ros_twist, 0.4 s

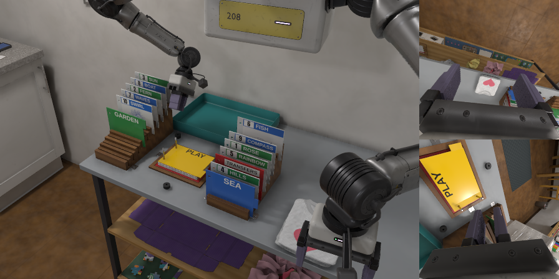R -65 -323 224, 59 -1 -81, 79 -22 58, 18. L 536 289 387, 0 0 -100, 0 -100 0, 94. Base. Camera 1016 275 943, -75 -33 -57, -40 92 0

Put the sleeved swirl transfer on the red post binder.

right_twist: {linear: {x: -0.006, y: -0.117, z: 0.010}, angular: {x: -0.03, y: 0.64, z: 0.11}}
right_gripper: {position: 0.018}
left_twist: {linear: {x: 0.000, y: 0.000, z: 0.000}, angular: {x: 0.00, y: 0.00, z: 0.00}}
left_gripper: {position: 0.094}
cmd_vel: {linear: {x: 0.000, y: 0.000}, angular: {z: 0.000}}
